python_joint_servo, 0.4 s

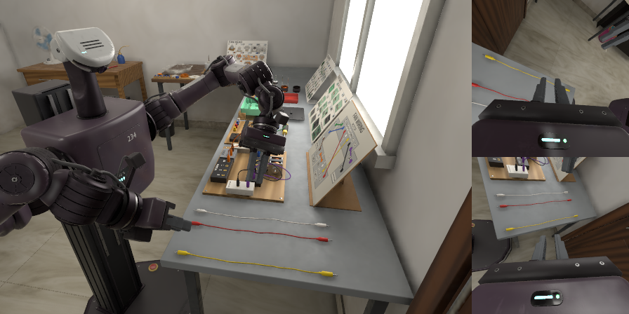R joints 85 78 -47 130 -72 27 62, 421 -165 255, 34 62 -71, 92 -6 38, 17. L joints 126 44 -105 99 -53 44 -71, 506 49 257, 2 -63 -77, -84 -43 33, 17. Torso joints 597. Base. Camera 690 -500 657, -34 79 -50, 92 39 -1
right.servo_j([1.476, 1.365, -0.815, 2.262, -1.264, 0.468, 1.078])
right.gripper.move(0.017)
left.servo_j([2.195, 0.769, -1.837, 1.721, -0.932, 0.767, -1.236])
left.gripper.move(0.017)
torso.move(0.597)
base.move(0.000, 0.000, 0.000)

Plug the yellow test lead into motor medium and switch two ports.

right.servo_j([1.451, 1.374, -0.827, 2.259, -1.205, 0.403, 0.841])
right.gripper.move(0.021)
left.servo_j([2.203, 0.721, -1.847, 1.653, -1.026, 0.861, -1.155])
left.gripper.move(0.021)
